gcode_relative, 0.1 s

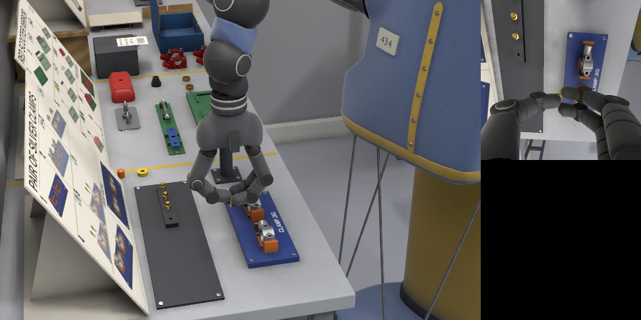R 616 33 81, 0 0 -100, -91 42 0, 0, tips 0 -11 158, 15 9 160, -15 7 159. Base. Camera 1287 977 813, -52 -70 -49, -80 60 -2

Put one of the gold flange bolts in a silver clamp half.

G91 G1 X-10.1 Y15.1 Z-0.1
